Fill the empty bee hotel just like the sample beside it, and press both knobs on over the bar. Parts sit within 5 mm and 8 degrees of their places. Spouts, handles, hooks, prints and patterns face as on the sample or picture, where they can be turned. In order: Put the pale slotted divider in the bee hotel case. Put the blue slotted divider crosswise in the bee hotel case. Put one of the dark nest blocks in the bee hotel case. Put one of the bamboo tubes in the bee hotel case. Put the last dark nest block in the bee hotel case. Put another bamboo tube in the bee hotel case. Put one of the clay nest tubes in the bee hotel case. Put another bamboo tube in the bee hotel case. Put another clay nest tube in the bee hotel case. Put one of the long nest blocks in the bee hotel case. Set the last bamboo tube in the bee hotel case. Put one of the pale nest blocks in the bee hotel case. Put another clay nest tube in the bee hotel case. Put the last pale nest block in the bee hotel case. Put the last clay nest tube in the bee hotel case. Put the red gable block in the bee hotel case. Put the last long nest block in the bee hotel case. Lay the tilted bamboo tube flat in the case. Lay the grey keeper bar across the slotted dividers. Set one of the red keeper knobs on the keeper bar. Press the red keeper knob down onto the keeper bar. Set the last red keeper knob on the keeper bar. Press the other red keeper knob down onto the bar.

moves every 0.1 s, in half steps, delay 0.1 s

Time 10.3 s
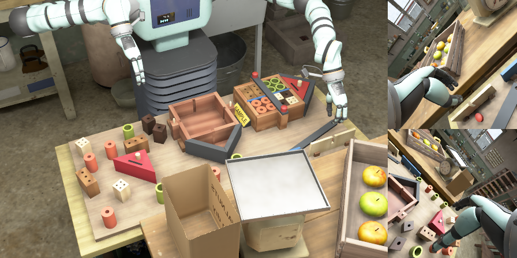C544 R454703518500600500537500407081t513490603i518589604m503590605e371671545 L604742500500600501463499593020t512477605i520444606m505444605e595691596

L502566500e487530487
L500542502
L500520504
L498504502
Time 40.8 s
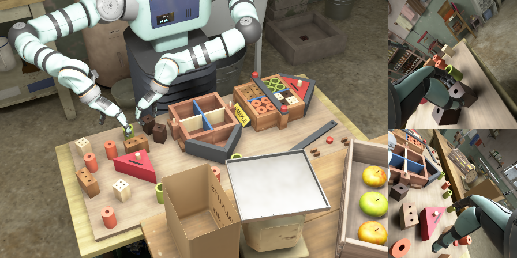C544 R436732489500600500588500453081t513490603i518589604m503590605e364688550 L455762531500600500578500562034t512484605i520437605m506437605e542699566

Lt501495499i500501500m500501499
Lt501489499i500502499m500501499
Lt501486498i499505499m500503499
Lt501489498m500505499
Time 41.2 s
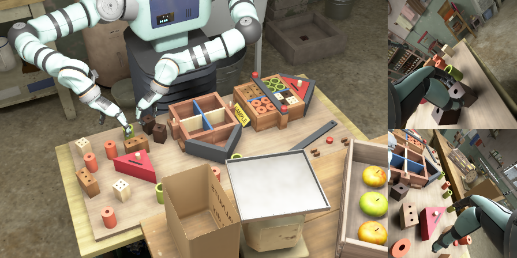C544 R436732489500600500588500453081t513490603i518589604m503590605e364688550 L455762531500600500578500562033t513483604i520438605m506438605e542699566

Lt500490498i499506499m500506498
L502494504
L502482504
L502466502
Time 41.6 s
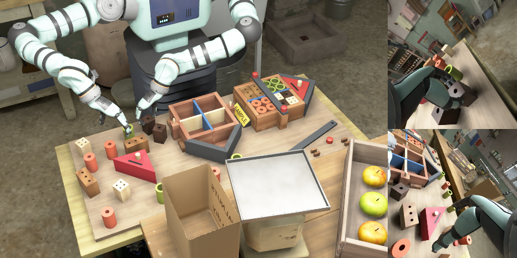C544 R436732489500600500588500453081t513490603i518589604m503590605e364688550 L455762531500600500578500562032t513482604i520438605m506438605e543698566

L504438500
L508416501500502500500
L520406498500506500500
L537412493500508500500
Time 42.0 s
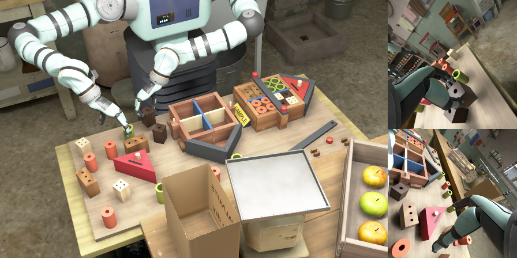C544 R436732489500600500588500453081t513490603i518589604m503590605e364688550 L456750530500600499578500562032t512482604i520438605m506438605e544691565

L561440485502514500500
L584468477502520500500
L596488474500522500500
L596498474500522500500
